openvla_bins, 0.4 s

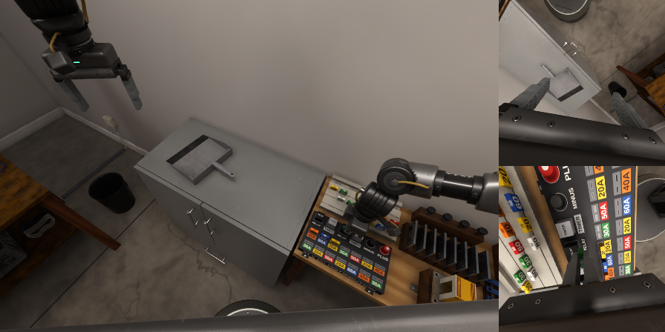R 340 215 739, 0 61 79, -51 68 -53, 8. L -314 -140 488, 0 62 79, -100 4 -3, 110. Base. Camera 806, 0 -62 -79

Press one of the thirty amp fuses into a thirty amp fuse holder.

126 163 125 128 128 128 0 128 128 128 128 128 128 255 128 128 128
